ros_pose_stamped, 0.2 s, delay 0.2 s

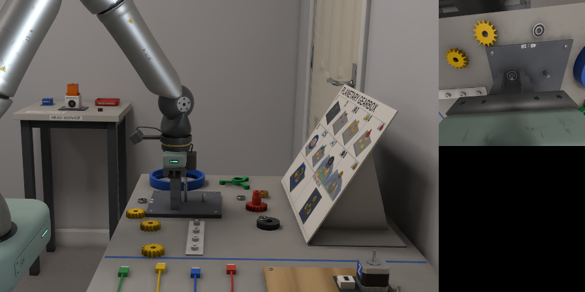R 407 208 22, 0 0 -100, 0 100 0, 31. Base. Camera 480 -973 422, 2 97 -22, 100 -1 2
pose: {position: {x: 0.4066, y: 0.2078, z: 0.0220}, orientation: {x: -0.001, y: -1.000, z: 0.000, w: 0.000}}
gripper: {position: 0.0308}
base: {forward: 0.0000, left: 0.0000, turn_left: 0.000}

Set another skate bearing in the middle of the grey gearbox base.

pose: {position: {x: 0.4159, y: 0.2031, z: 0.0486}, orientation: {x: -0.001, y: -1.000, z: 0.000, w: 0.000}}
base: {forward: 0.0000, left: 0.0001, turn_left: 0.000}
